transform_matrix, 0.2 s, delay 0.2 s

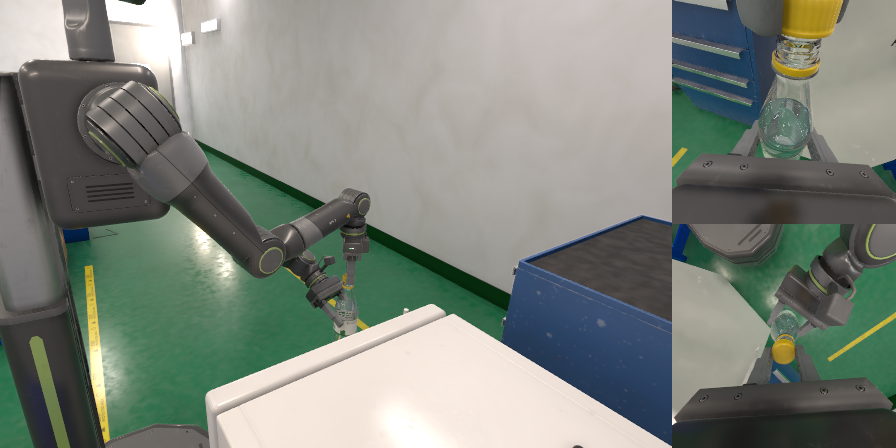R 580 -86 839, 0 0 -100, 50 86 0, 32. L 577 -85 709, 29 -80 -53, -94 -34 0, 60. Camera 54 -886 1342, 48 81 -35, 87 -50 4
right matrix: -0.864 0.503 -0.001 0.580 0.503 0.864 -0.004 -0.086 -0.001 -0.004 -1.000 0.839; gripper: 0.032
left matrix: 0.177 -0.940 0.291 0.577 -0.495 -0.341 -0.799 -0.085 0.850 -0.003 -0.526 0.709; gripper: 0.060

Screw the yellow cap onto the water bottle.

right matrix: -0.897 0.442 -0.002 0.579 0.442 0.897 -0.004 -0.086 0.000 -0.004 -1.000 0.832; gripper: 0.026
left matrix: 0.177 -0.940 0.292 0.577 -0.494 -0.341 -0.800 -0.085 0.851 -0.003 -0.525 0.710; gripper: 0.056
